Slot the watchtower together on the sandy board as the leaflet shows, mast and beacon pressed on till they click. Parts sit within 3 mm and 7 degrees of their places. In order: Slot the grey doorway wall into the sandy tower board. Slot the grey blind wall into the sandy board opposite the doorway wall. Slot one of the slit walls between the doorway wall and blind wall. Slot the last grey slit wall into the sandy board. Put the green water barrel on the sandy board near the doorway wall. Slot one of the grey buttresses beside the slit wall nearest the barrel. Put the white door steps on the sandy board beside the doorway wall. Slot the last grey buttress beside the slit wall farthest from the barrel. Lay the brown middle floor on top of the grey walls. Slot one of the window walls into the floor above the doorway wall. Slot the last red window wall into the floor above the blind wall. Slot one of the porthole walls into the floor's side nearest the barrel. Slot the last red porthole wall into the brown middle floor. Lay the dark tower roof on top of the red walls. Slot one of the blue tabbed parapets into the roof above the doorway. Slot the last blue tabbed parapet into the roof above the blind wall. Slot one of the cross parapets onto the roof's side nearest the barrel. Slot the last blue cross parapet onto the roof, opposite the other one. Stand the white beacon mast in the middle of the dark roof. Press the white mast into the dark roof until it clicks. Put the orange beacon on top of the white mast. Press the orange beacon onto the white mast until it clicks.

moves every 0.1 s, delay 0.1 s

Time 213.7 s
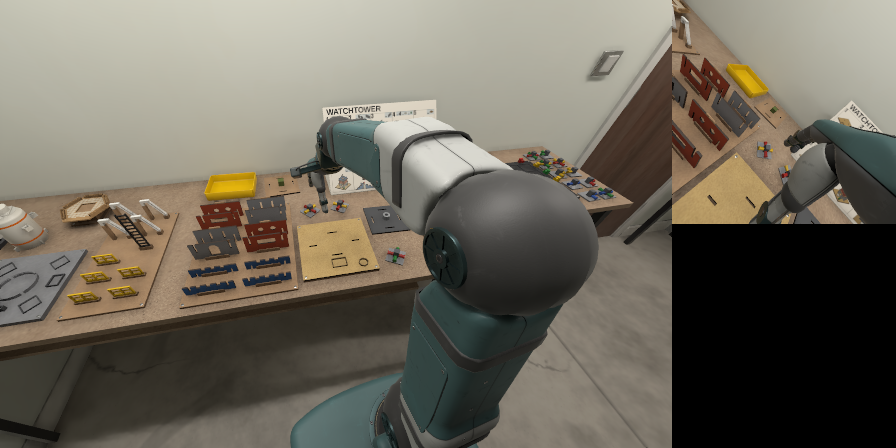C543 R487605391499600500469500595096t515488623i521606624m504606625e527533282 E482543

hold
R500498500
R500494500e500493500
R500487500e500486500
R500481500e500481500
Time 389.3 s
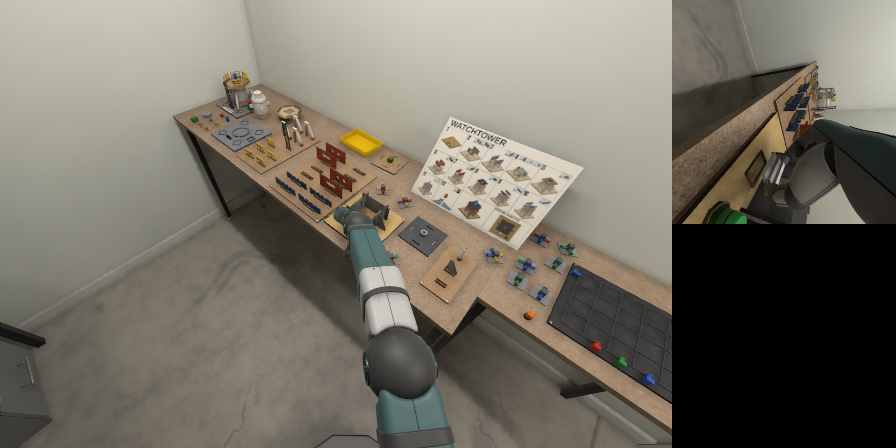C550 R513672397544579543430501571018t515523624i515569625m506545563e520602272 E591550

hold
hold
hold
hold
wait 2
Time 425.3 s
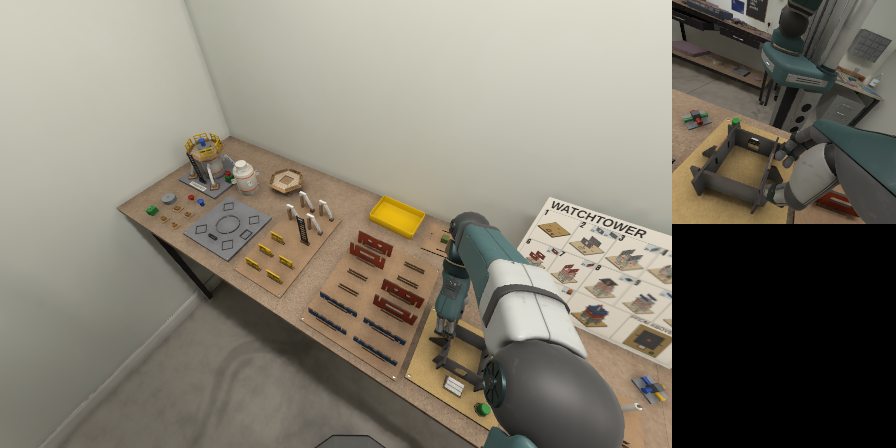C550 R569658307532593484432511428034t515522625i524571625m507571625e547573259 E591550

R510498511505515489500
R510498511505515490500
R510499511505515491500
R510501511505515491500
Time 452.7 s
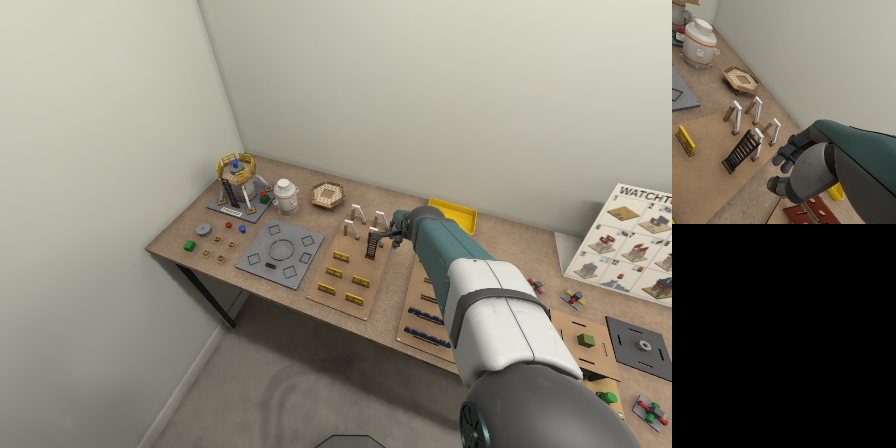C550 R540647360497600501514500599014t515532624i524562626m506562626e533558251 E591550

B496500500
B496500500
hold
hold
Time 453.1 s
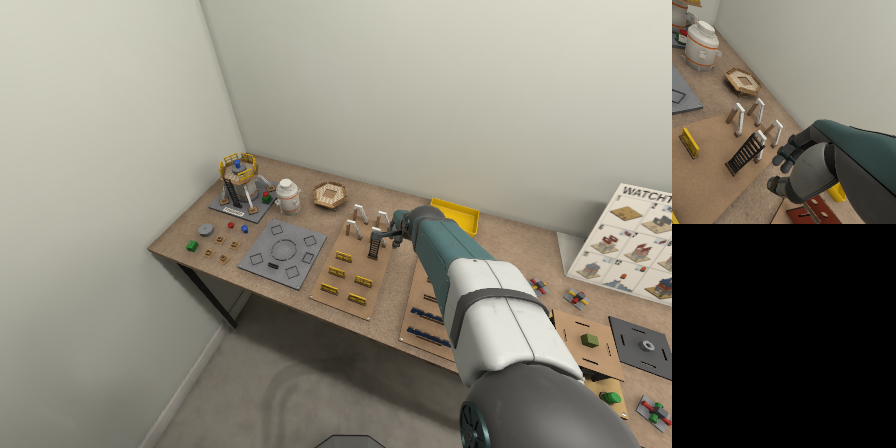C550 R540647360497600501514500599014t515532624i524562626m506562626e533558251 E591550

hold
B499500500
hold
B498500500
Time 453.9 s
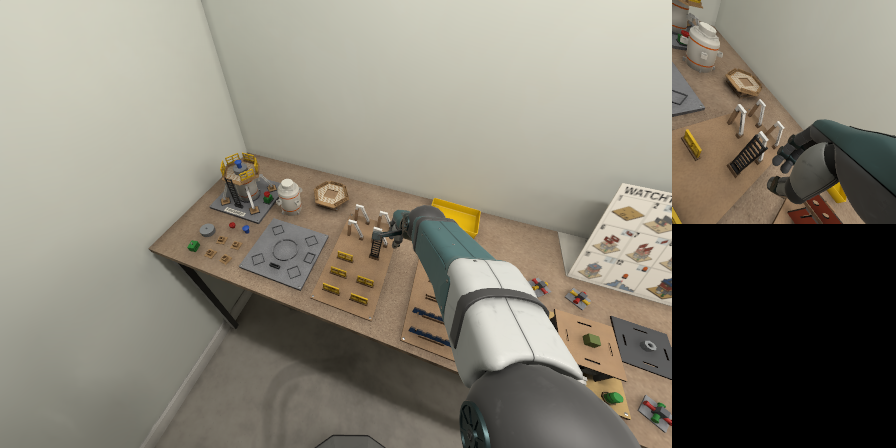C550 R540647360497600501514500599014t515532624i524562626m506562626e534558251 E591550

B496500500
B496500500
B495500500
B495500500
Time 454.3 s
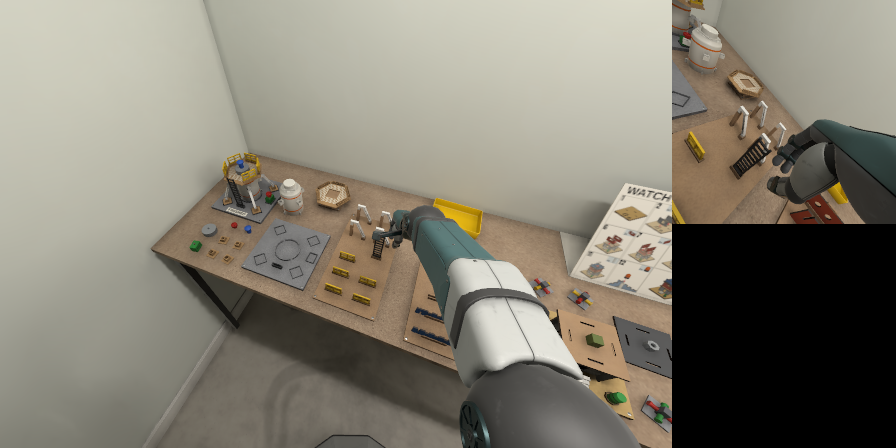C550 R540647360497600501514500599014t515532624i524562626m506562626e533558251 E591550

B495500500
B495500500
B494500500
B494500500
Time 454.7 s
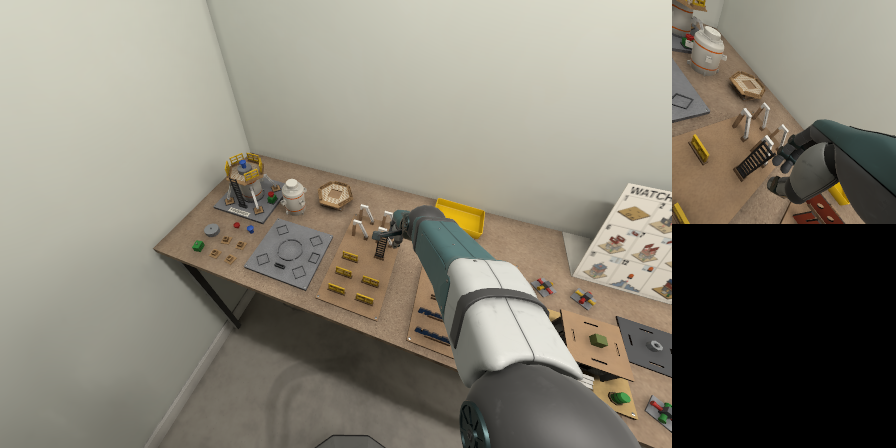C550 R540647360497600501514500599014t515532624i524562626m506562626e533558251 E591550

B495500500
B496500500
B496500500
B495500500
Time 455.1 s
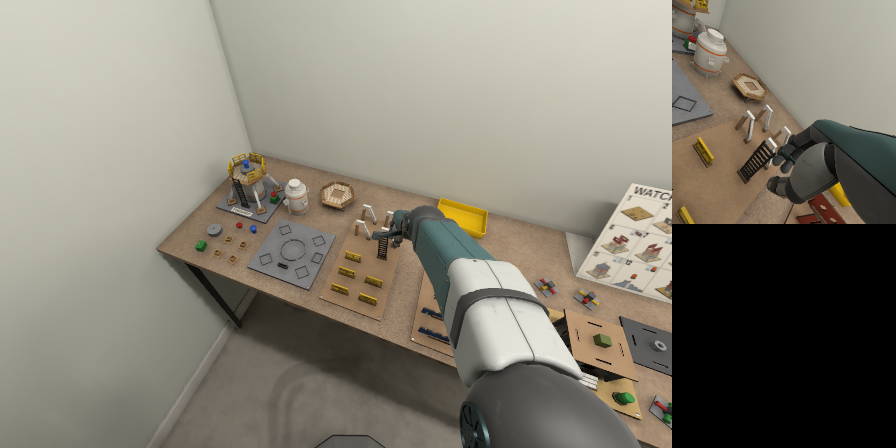C550 R540647360497600501514500599014t515532624i524562626m506562626e533558251 E591550

B496500500
B497500500
B497500500
hold
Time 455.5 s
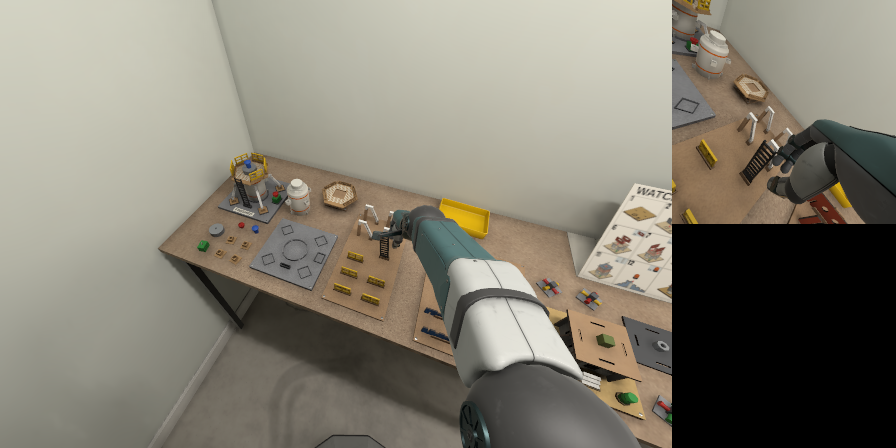C550 R540647360497600501514500599014t515532624i524562626m506562626e533558251 E591550

B498500500
hold
hold
B500500493
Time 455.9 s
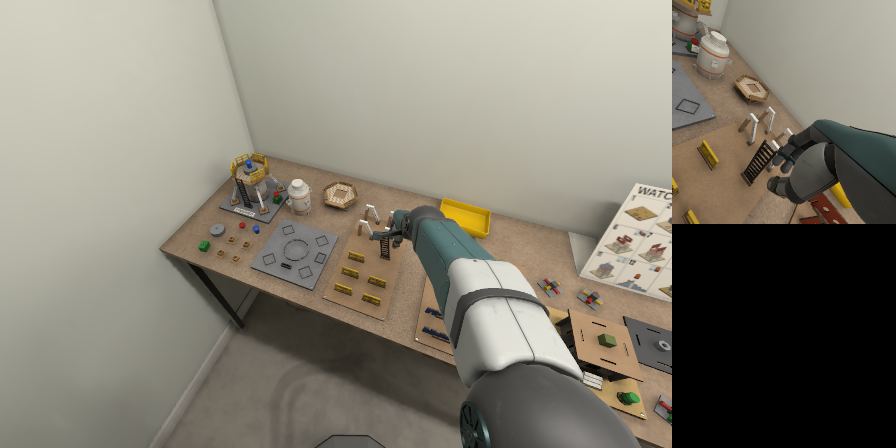C550 R540647360497600501514500599014t515532624i524562626m506562626e534558251 E591550

B500500478
B500500460
R502500499 B500500446
B500500440
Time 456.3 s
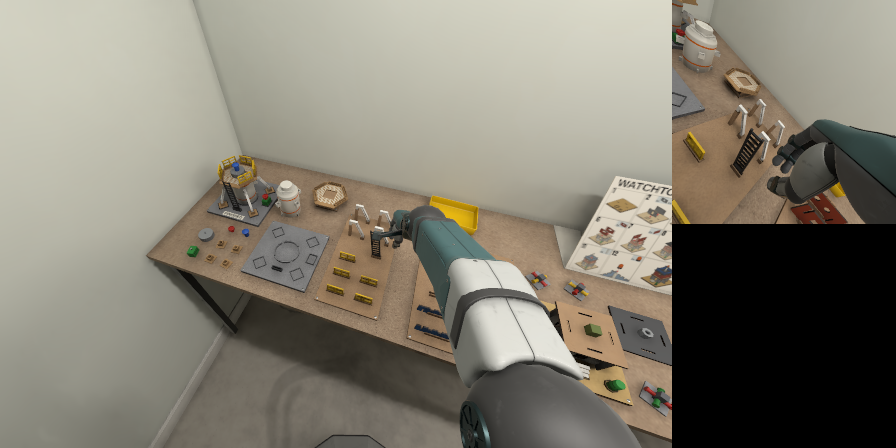C550 R540647360497600501514500599014t515532624i524562626m506562626e535558250 E591550

B500500442
B500500450
B500500465
B500500483
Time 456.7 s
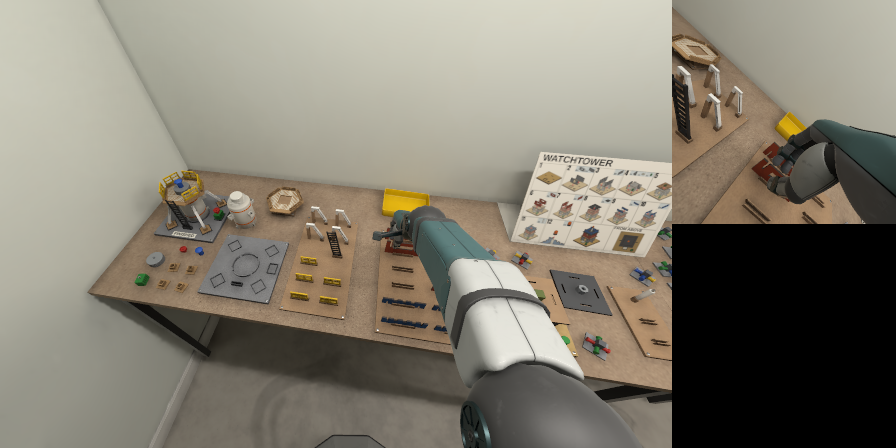C550 R540647360497600501514500599014t515532624i524562626m506562626e534558251 E591550

R499500500
R498500500
hold
R501499500
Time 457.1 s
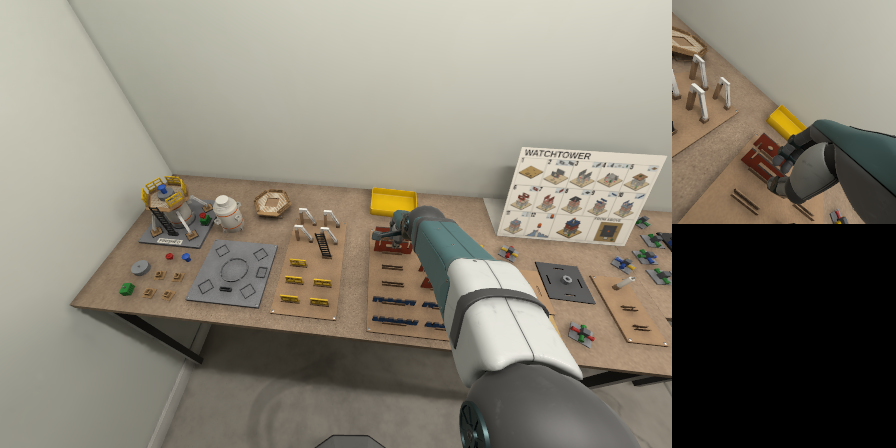C550 R539647360497600501514500599014t515532624i524562626m506562626e534558251 E591550

hold
hold
R504507510500499499500
R509515521
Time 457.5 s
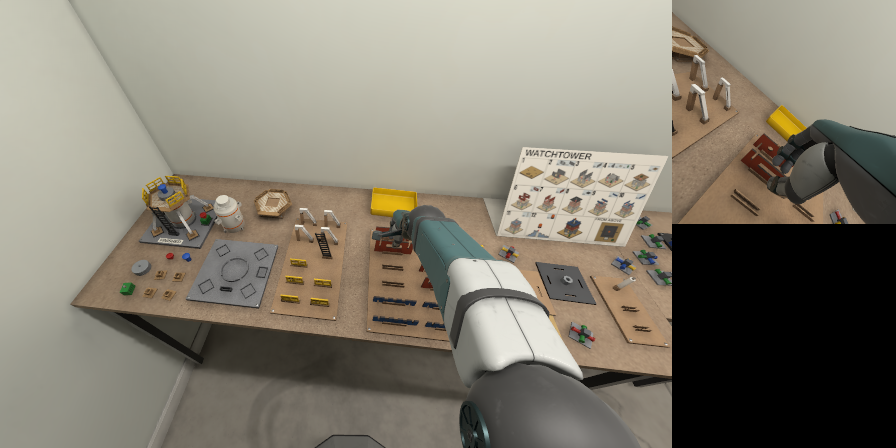C550 R540647361497600501514500599015t515532624i524562626m506562626e534560252 E591550

R511522528499499498500
R511524528500498498500
R507520517
R503514505
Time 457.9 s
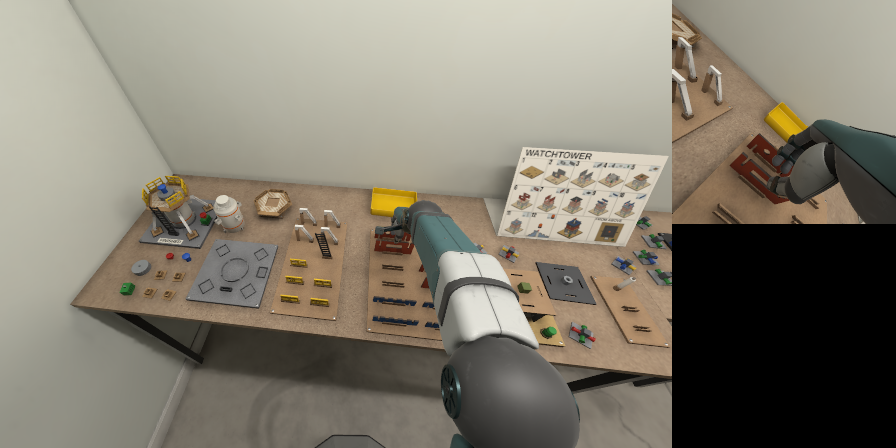C550 R544657372500600500512500599015t515532624i524562626m506562626e536572261 E591550

R500507500
R500502500500500500500
R500500500
hold
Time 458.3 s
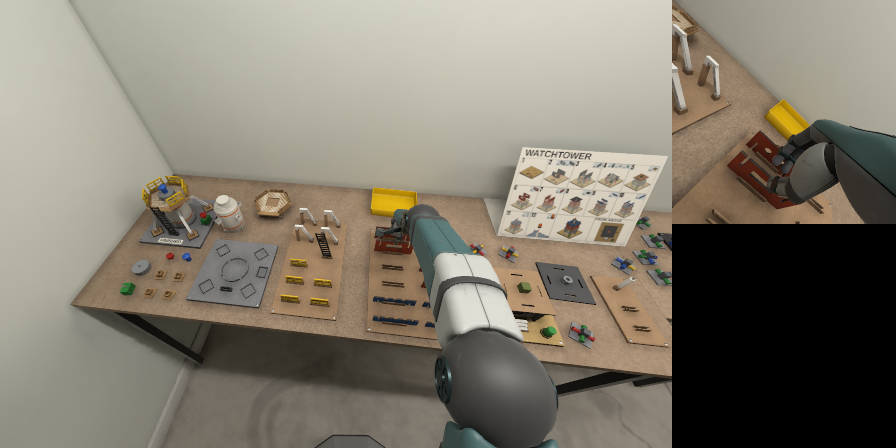C550 R545660372500600500512500599015t515532624i524562626m506562626e536574262 E591550

hold
hold
R500507500
R500515499
R500517499
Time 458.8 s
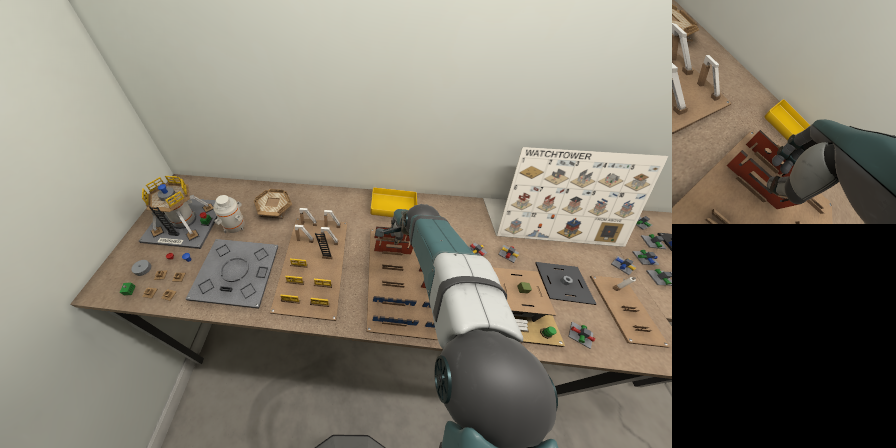C550 R545662372500600500512500599015t515532624i524562626m506562626e536575263 E591550

R500514499
R500507500
R500502500
hold
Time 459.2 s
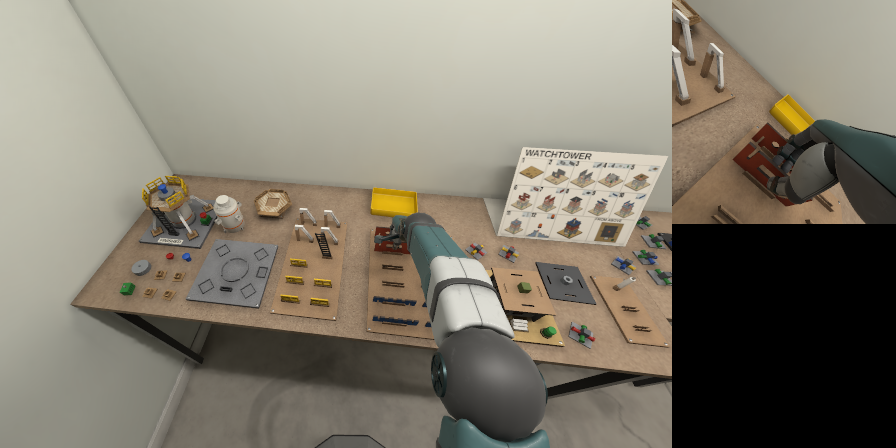C550 R545666372500600500512500599015t515532624i524562626m506562626e536576264 E591550

Rt500505500i500494499m500494499
hold
Ri500494500m500494500
Rt500504500i500496500m500495500
Rt500504500i500496500m500495500
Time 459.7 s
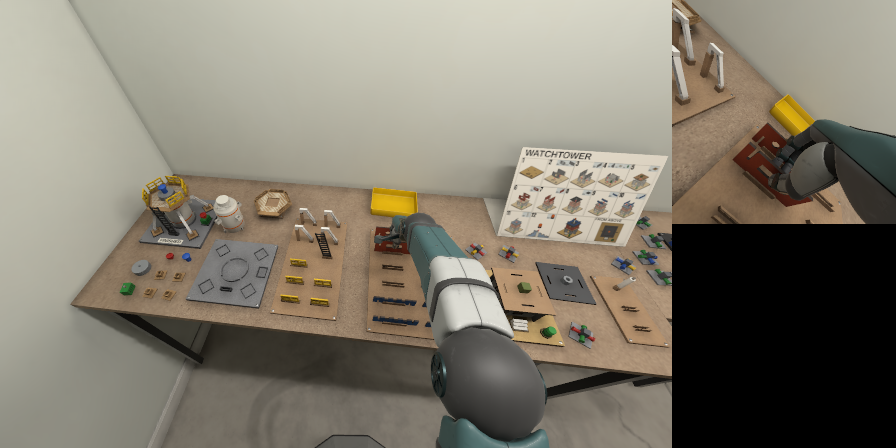C550 R545666372500600500512500599004t515537624i524556625m507556625e536577264 E591550

Rt500504500i499495500m500495500
Rt502516494i498493497m499493496
Rt504533482i496485492m498485490
Rt507545470i494479487m498479485
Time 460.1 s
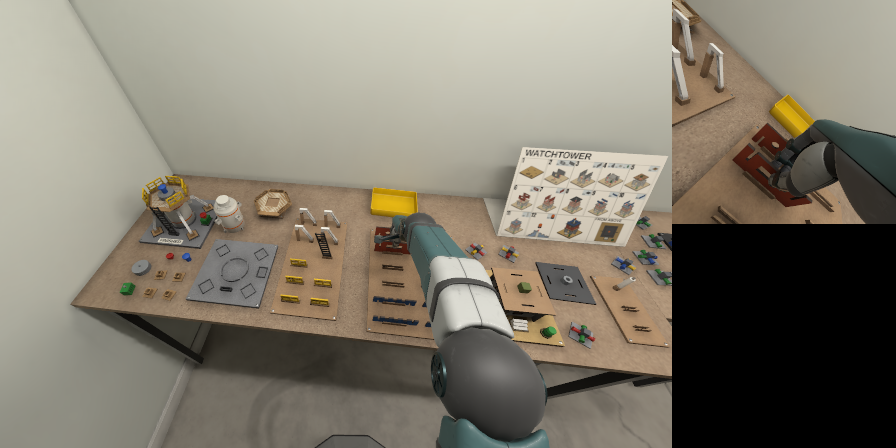C550 R545666372500600500512500599000t515538625i524553626m507553626e536576264 E591550

Rt507542472i494479488
Rt507542472i493478489m497478486
Rt507542473
Ri494477488
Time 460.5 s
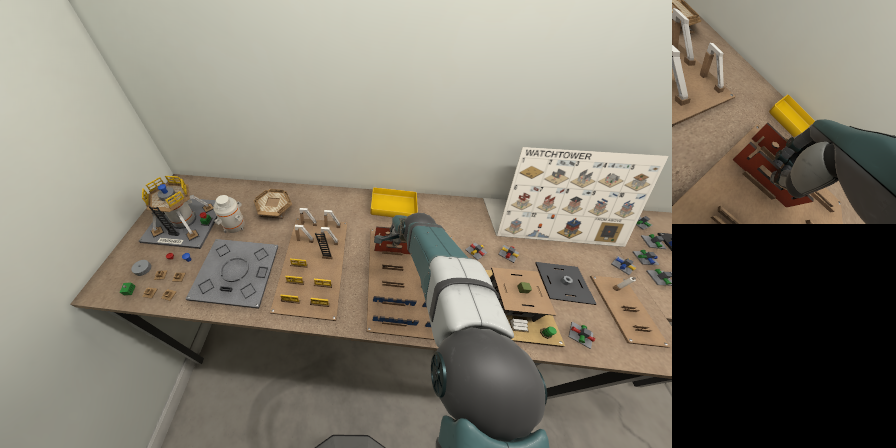C550 R545666372500600500512500599000t515541623i523553625m506553625e536577264 E591550

R501499499
R501491499
R501482499
R500474498
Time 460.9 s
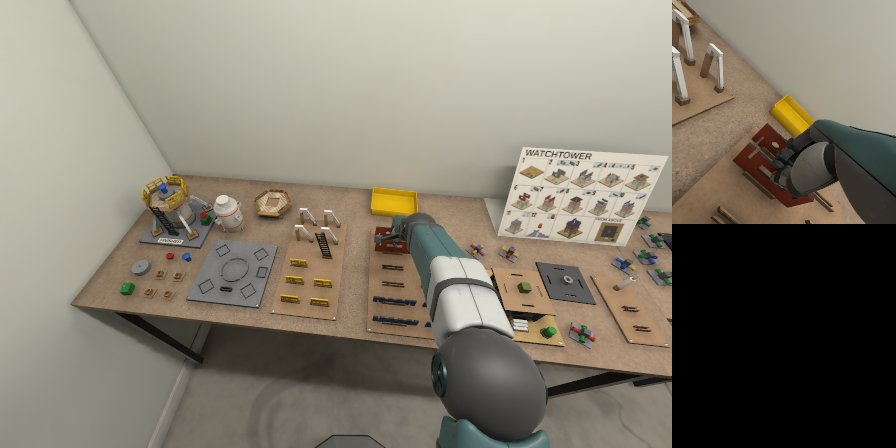C550 R545664372500600500512500599000t515541623i524553625m506553625e536575262 E591550

R500471495
R500475485
R501481474
R501483462500501500500
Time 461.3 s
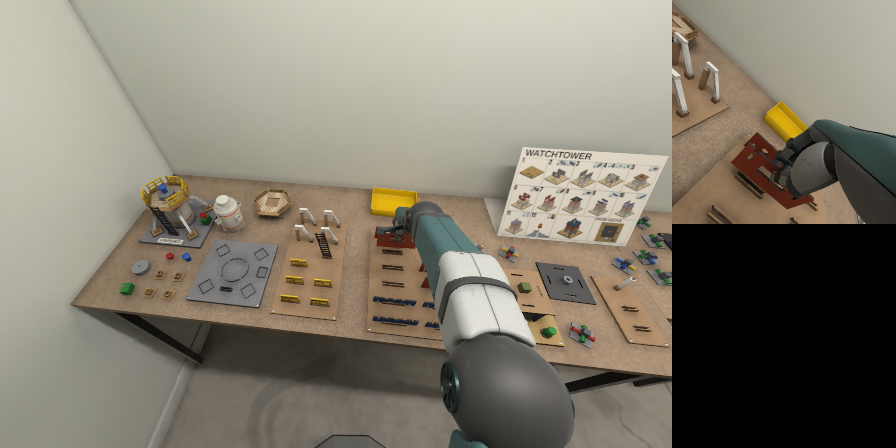C550 R545653368500600500512500599000t515541623i524553625m506553625e536565256 E591550

R501484454
R501486450499501500500
R502489449499502500500
R502491449
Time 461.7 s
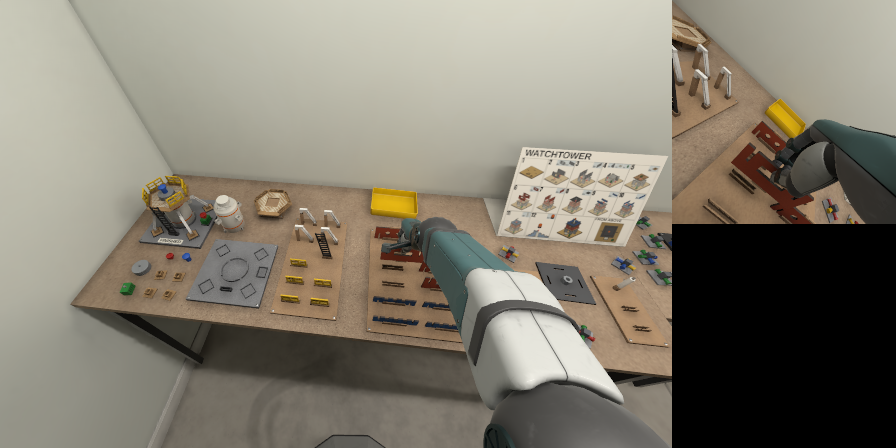C550 R545648351500600501513499599000t515541623i524553625m506553625e535552245 E591550

R501492448499502500500
R501493449499502501500
R502494452499502500500
R502496463499502500500
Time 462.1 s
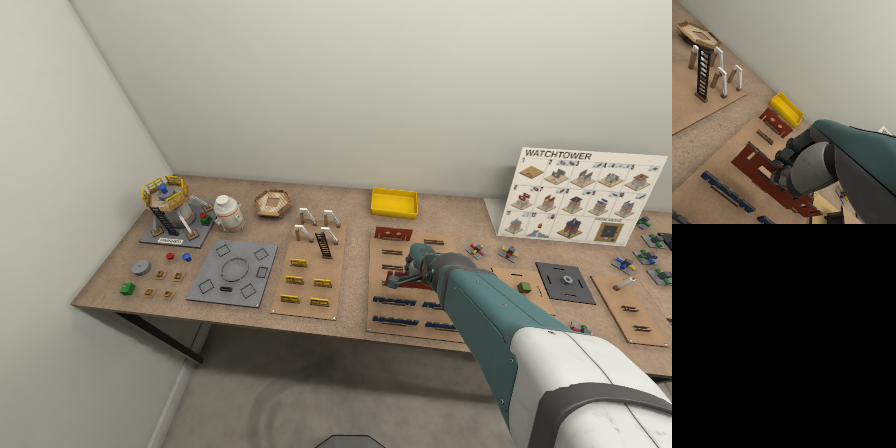C550 R545644326500600501516499599000t515541623i524553625m506553625e534538224 E591550

R501497475
R501499488
hold
R500500499
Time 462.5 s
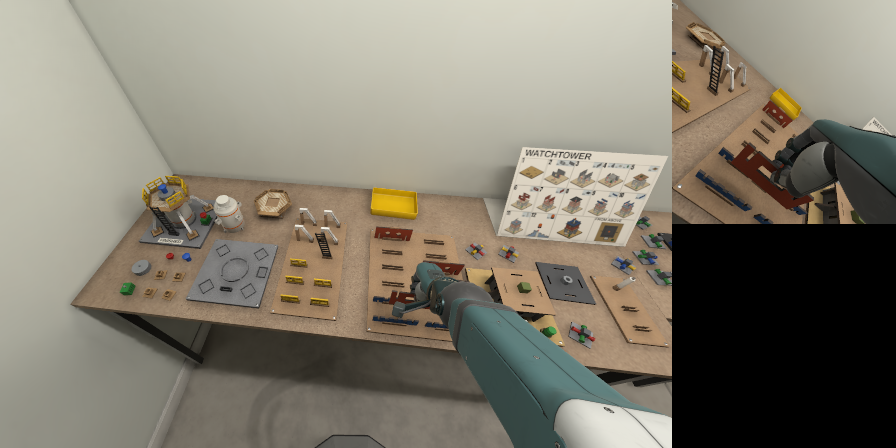C550 R546643317500600500518500598000t515541623i524553625m506553625e533536219 E591550

R500500500499500500500
hold
hold
hold
